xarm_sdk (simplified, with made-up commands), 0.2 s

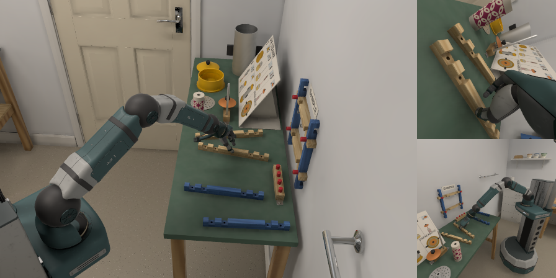R 789 32 41, 25 -37 -90, 83 55 0, 16, tips 14 25 124, 15 69 125, 7 44 70. Base. Camera -111 -741 1095, 53 54 -65, 73 -69 2
arm.set_servo_cartesian([789.1, 32.4, 41.4, 179.8, 26.3, 123.6])
arm.set_gripper_position(146)
arm.move_thumb(14.2, 25.2, 123.8)
arm.move_index(15.4, 68.8, 125.1)
arm.move_middle(6.7, 44.5, 69.8)
base.move(0.0, 0.0, 0.0)

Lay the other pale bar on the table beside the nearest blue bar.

arm.set_servo_cartesian([795.8, 41.0, 64.3, 180.0, 27.8, 126.2])
arm.set_gripper_position(150)
arm.move_thumb(14.7, 24.5, 123.9)
arm.move_index(15.4, 68.4, 125.1)
arm.move_middle(6.2, 44.4, 71.6)
